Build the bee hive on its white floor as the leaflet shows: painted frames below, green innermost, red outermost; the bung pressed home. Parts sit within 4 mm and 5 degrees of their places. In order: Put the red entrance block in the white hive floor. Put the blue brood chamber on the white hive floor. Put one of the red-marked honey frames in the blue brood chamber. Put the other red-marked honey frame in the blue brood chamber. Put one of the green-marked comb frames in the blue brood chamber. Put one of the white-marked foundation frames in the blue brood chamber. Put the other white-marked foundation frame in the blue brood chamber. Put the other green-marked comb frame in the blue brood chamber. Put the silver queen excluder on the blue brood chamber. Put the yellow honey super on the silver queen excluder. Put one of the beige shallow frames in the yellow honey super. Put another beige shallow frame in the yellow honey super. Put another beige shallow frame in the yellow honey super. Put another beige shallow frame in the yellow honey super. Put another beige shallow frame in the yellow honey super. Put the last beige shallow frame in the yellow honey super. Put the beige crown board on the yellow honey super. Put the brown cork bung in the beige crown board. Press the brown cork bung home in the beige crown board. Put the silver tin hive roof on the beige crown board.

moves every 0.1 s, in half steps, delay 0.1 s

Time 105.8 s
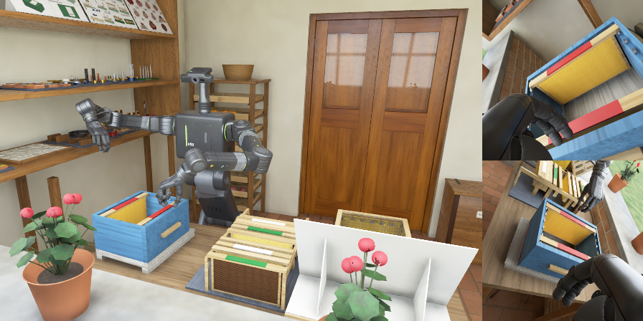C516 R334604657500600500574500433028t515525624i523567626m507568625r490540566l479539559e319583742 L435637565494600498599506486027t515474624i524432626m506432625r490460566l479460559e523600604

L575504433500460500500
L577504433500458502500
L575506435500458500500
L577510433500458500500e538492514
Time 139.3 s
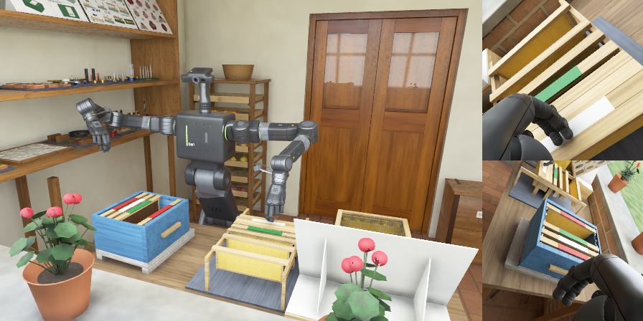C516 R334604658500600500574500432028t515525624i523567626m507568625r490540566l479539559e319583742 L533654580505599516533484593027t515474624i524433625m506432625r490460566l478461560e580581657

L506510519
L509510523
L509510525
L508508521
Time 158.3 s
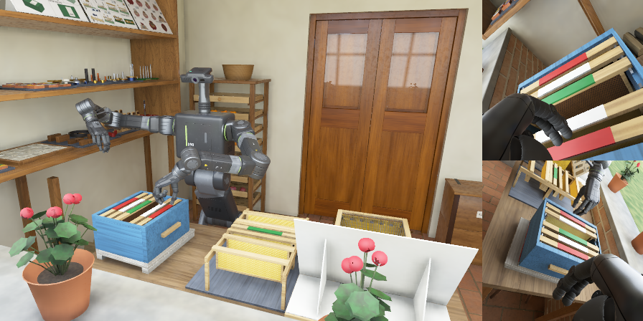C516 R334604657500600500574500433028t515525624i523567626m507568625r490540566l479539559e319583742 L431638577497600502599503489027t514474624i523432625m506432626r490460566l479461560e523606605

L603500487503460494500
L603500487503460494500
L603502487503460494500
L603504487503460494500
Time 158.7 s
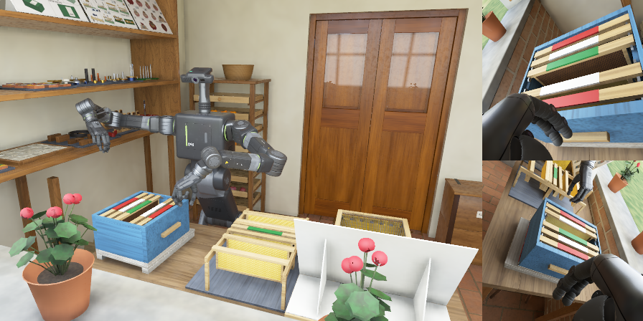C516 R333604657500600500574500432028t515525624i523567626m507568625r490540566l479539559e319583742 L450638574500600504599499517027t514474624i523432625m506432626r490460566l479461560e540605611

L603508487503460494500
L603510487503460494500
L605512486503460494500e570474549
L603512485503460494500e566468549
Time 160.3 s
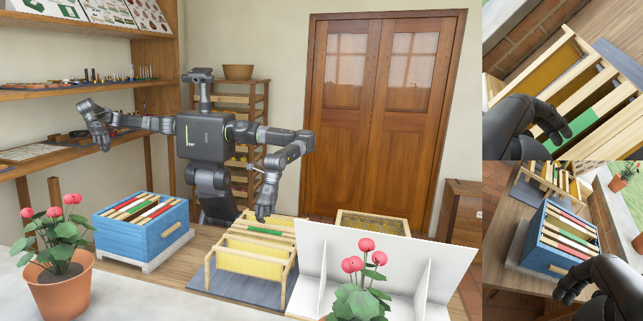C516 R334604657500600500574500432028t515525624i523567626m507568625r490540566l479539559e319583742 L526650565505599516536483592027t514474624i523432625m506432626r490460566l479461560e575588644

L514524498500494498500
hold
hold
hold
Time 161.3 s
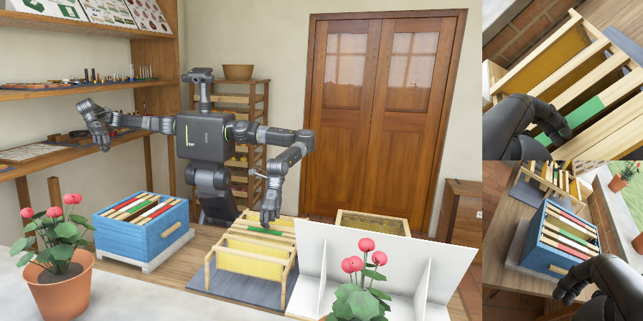C516 R334604657500600500574500432028t515525624i523567626m507568625r490540566l479539559e319583742 L527653564506598516534483593027t514474624i523432625m506432626r490460566l479461560e575588643

hold
L500500500
L500504500
L500508500
L500508502
L502506504
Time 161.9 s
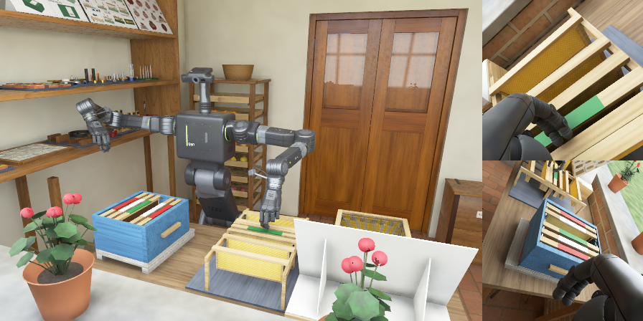C516 R334604657500600500574500432028t515525624i523567626m507568625r490540566l479539559e319583742 L527654564506598516534483593027t514474624i523432625m506432626r490460566l479461560e575589643

L503502510
L506502517
L509502523
L509502525
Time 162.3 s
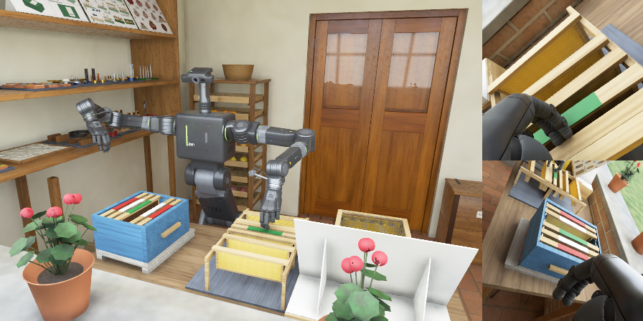C516 R334604657500600500574500432028t515525624i523567626m507568625r490540566l479539559e319583742 L528655566506599516534483593027t514474624i523432625m506432626r490460566l479461560e576587645

L509498523i500501500
L506492513m501500499
L502488500500500500500
L492486481492500503500
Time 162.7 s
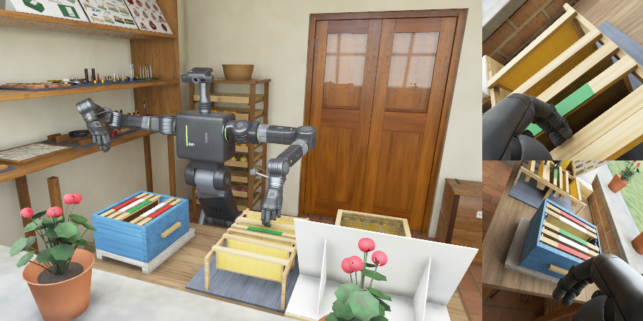C516 R334604657500600500574500432028t515525624i523567626m507568625r490540566l479539559e319583742 L529654570506598516534483593027t514474624i523432625m506432625r490460566l479461560e577585648

L486490465485500506500
L483494452479500508500m499500500
L482500448475500509500m499500501
L485502453477500509500
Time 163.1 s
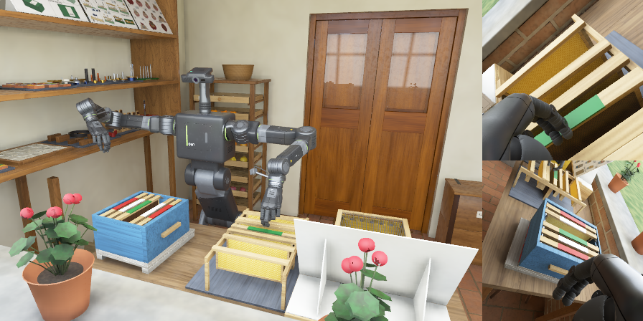C516 R334604657500600500574500433028t515525624i523567626m507568625r490540566l479539559e319583742 L527653563502600506534494594027t514474624i523433625m506432625r490460566l479461560e576587646

L488502465481500508500
L492500481
hold
hold
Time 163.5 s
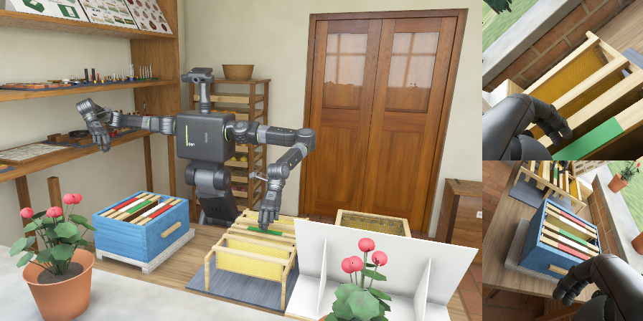C516 R334604657500600500574500432028t515525624i523567626m507568625r490540566l479539559e319583742 L525654556498600496534505594027t514474624i523433625m506432625r490460566l479461560e576588645

hold
L500502500
L500506500
L500512500
L500512500498500498500
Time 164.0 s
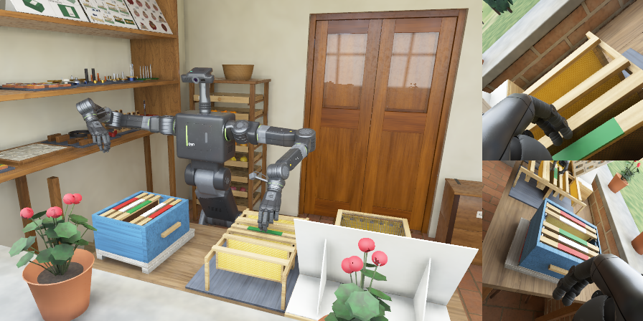C516 R334604657500600500574500432028t515525624i523567626m507568625r490540566l479539559e319583742 L525654556498600495534505594027t514474624i523433625m506432625r490460566l479461560e576588645

L500510500
L500506502
L503504508
L505502511
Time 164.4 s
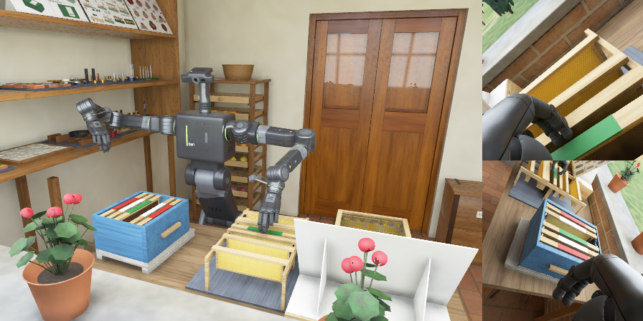C516 R334604657500600500574500432028t515525624i523567626m507568625r490540566l479539559e319583742 L525656556499600494534506594027t514474624i523433625m506432625r490460566l479461560e576588645

L505504511
L503506510
L501508506
L500506502
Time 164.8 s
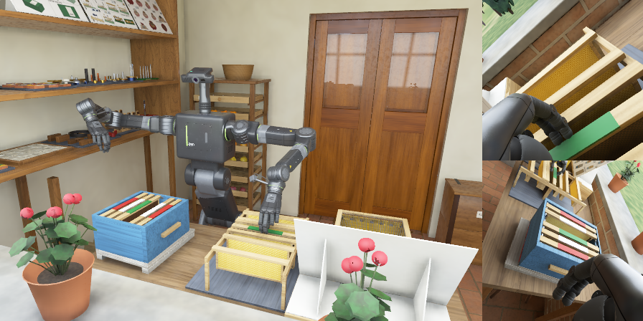C516 R334604657500600500574500432028t515525624i523567626m507568625r490540566l479539559e319583742 L526657558499600494534506594027t514474624i524432625m506431626r490460566l479461560e576587646

hold
hold
hold
Lt501495500i500504500m500506500
hold
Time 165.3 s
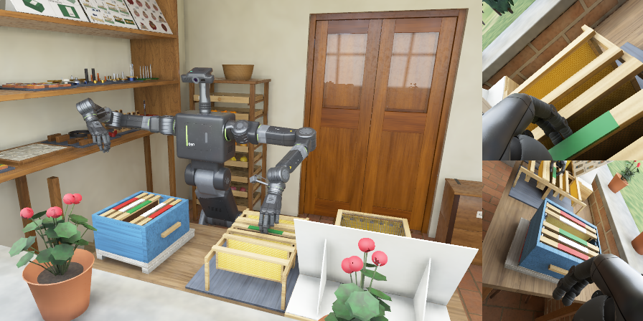C516 R334604657500600500574500432028t515525624i523567626m507568625r490540566l479539559e319583742 L526658558499600495534506594025t515473624i523433625m506433626r490460566l479461560e576587646

Li500504500m500503499
Lt500499500i500504500m500499499
Lt500501500i500504500
Lt500494498i500502499m500504499
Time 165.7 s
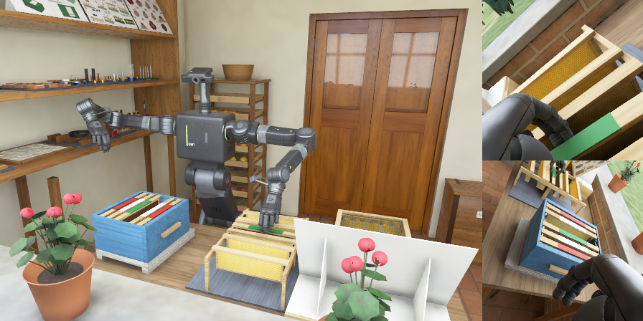C516 R334604657500600500574500432028t515525624i523567626m507568625r490540566l479539559e319583742 L526658558499600494534506594021t515472625i524437626m506435625r490460566l479461560e576587646

Lt502483495i499506498m500509497r500500498l500500498
Lt503473490i498510496m500513495r500500497
Lt503473490i498512496m499513495l501500497
Li498513496r500500497
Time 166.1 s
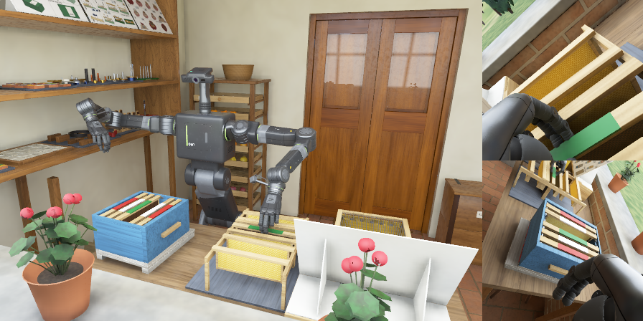C516 R334604657500600500574500432028t515525624i523567626m507568625r490540566l479539559e319583742 L526658558499600494534506594016t515469624i523437625m506437625r490460563l479460557e576587646

Lr500500497l501499498
Ll500500498
Lr500500497l500500498
hold
L500494500r500499497l500499498
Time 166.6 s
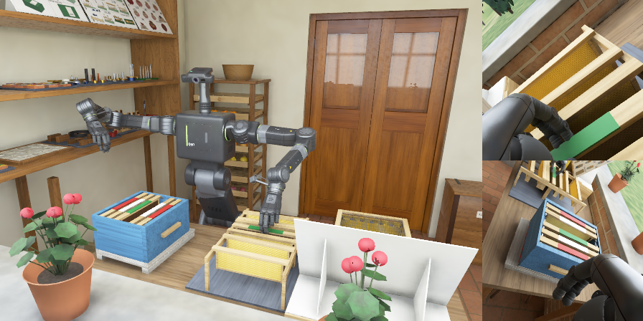C516 R334604657500600500574500432028t515525624i523567626m507568625r490540566l479539559e319583742 L526658558499600494534506594016t515469624i523438625m505437625r490460560l479460554e576587646

L500488500
L500468500
L498448500i498513495r500499498l500499498
L498420500
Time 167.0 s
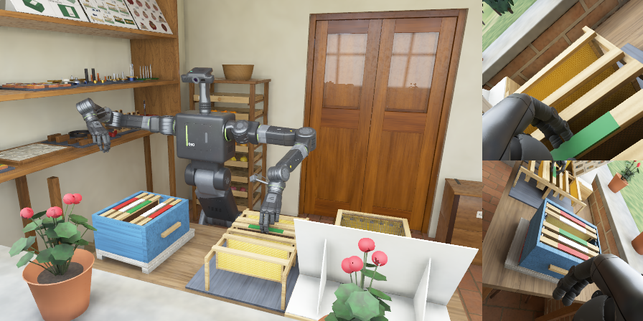C516 R334604657500600500574500432028t515525624i523567626m507568625r490540566l479539559e319583742 L526655558499600495534506594016t515469624i523437625m505437625r490459558l478459553e577586647

L498400500
L500384500r500498499
L498378500
L492384501502504500500
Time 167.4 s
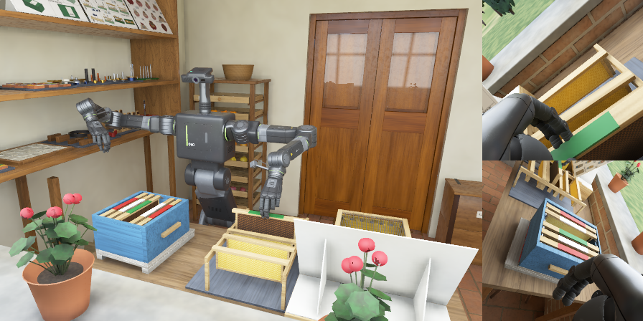C516 R334604657500600500574500432028t515525624i523567626m507568625r490540566l479539559e319583742 L526636558499600494534506594016t515469624i523438625m505438625r490457556l478458551e578583649

L480394502502508500500
L458412507500516500500
L435430513500524500500
L411452518500534500500
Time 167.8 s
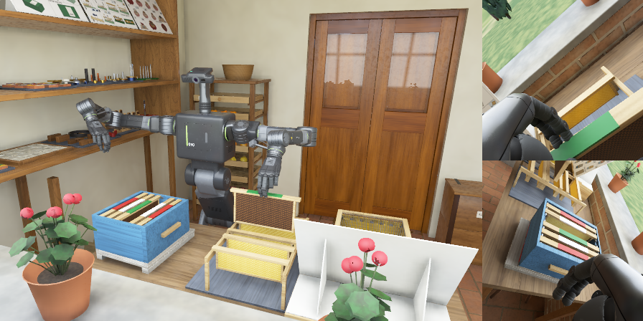C516 R334604657500600500574500432028t515525624i523567626m507568625r490540566l479539559e319583742 L521617559498600495540506591016t515469624i523438625m505438625r490457556l478458551e576585645

L396464522500540500500e472520445
L390472522500542500500
L388472523500542502500
L388476523500542502500t502474490m500513494
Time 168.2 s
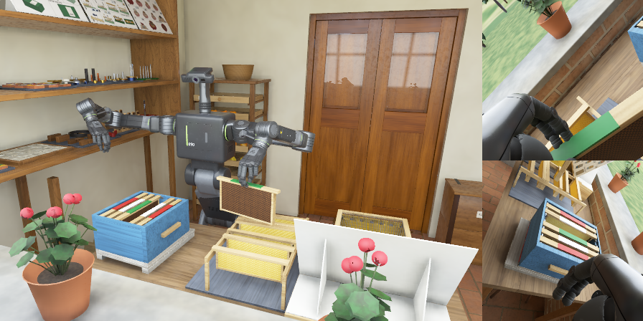C516 R334604657500600500574500433028t515525624i523567626m507568625r490540566l479539559e319583743 L501610563497600495562505578016t515469624i523438625m505438625r490457556l478458551e569589634

L388474523500542502500
L390476522500542500500
L390478524500542500500e432506435
L388484524500544500500e427506438
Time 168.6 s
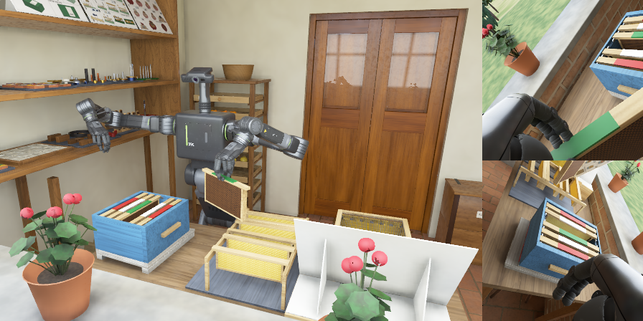C516 R334604657500600500574500432028t515525624i523567626m507568625r490540566l479539559e319583742 L480606567496600496582506557016t515469624i523438625m505438625r490457556l478458551e557593621

L390490524500544500500
L390494524500542502500
L392498524500542502500
L390498524500542502500
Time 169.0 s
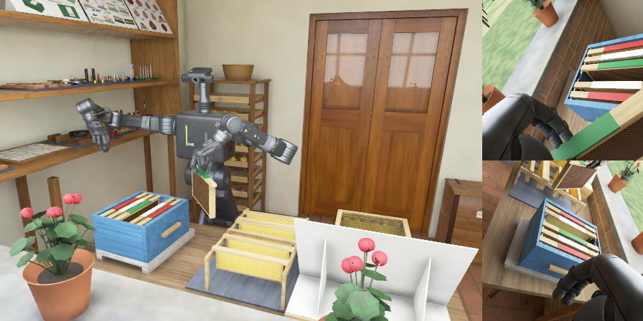C516 R334604657500600500574500433028t515525624i523567626m507568625r490540566l479539559e319583742 L458605571495600498595505532016t515469624i523438625m505438625r490457556l478458551e541594610

L390496524500544500500
L392496524500542500500
L392496524500542502500
L392498524500542502500e397490477
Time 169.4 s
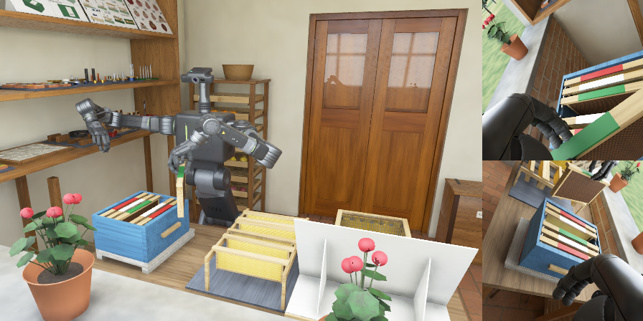C516 R333604657500600500574500432028t515525624i523567626m507568625r490540566l479539559e319583742 L436604575495600500600505504016t515469624i523438625m505438625r490457556l478458551e521595602

L394498524498542500500t501474490i499512496
L394496524498542500500
L398500525500540502500
L414512522500534502500
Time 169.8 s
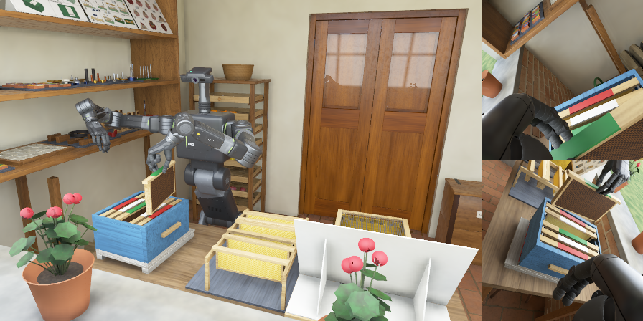C516 R333604657500600500574500433028t515525624i523567626m507568625r490540566l479539559e319583743 L415605580495600501597505475016t514469624i523438625m505438625r490457556l478458551e500592600

L434526517500526502500
L463546508498516500500
L482566504
L498584502
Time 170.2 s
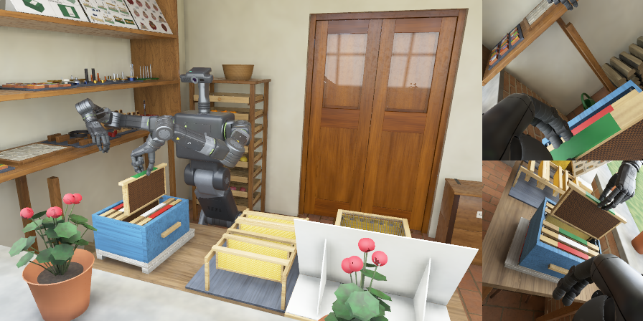C516 R333604657500600500574500432028t515525624i523567626m507568625r490540566l479539559e319583742 L403611582495600502592506460016t514469624i523438625m505438625r490457556l478458551e490595601

L502590504500500502500e513548505
L502592502
L502586502
L502574502
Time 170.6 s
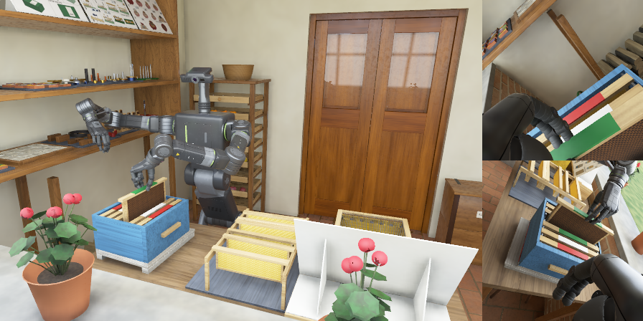C516 R334604657500600500574500433028t515525624i523567626m507568625r490540566l479539559e319583743 L402629582494600502591506460016t514469624i523438625m505438625r490457556l478458551e492604602

L504556502
L504536502
L504520502
L502508502
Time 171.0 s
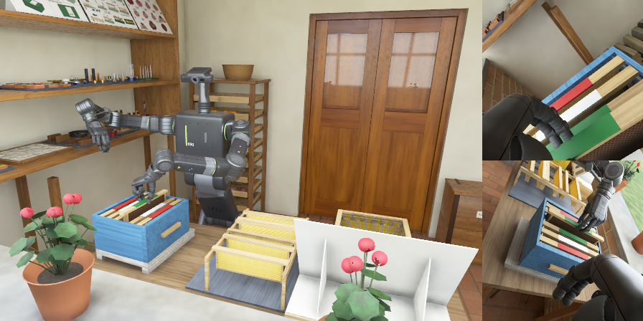C516 R333604657500600500574500432028t515525624i523567626m507568625r490540566l479539559e319583743 L402640582494600502591506460016t514469624i523438625m505438625r490457556l478458551e493609603

hold
hold
hold
hold
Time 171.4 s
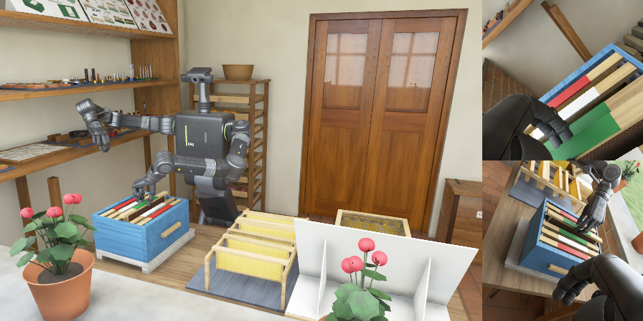C516 R333604657500600500574500432028t515525624i523567626m507568625r490540566l479539559e319583743 L402641582494600502591506460016t514469624i523438625m505438625r490457556l478458551e493610604

hold
L504496502
L506496501
hold
L506496501
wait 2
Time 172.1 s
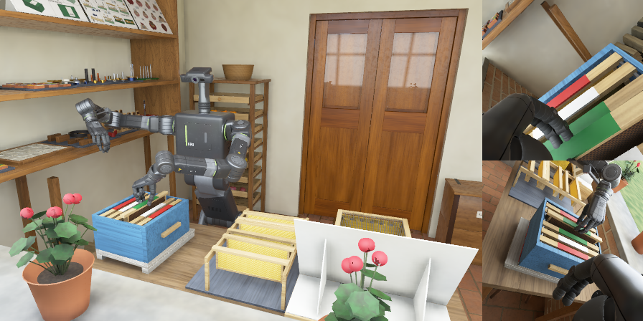C516 R333604657500600500574500432028t515525624i523567626m507568625r490540566l479539559e319583743 L403641582494600502591506460016t514469624i523438625m505438625r490457556l478458551e493610604

L502500502
L502506504
L502514504500498498500
L502518504
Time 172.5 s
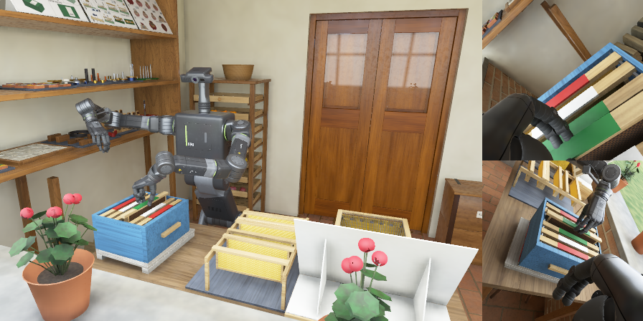C516 R333604657500600500574500433028t515525624i523567626m507568625r490540566l479539559e319583743 L403642583495600502592506460016t514469624i523438625m505438625r490457556l478458551e493610604

L502516502498498500500
L502512500
hold
L502500502
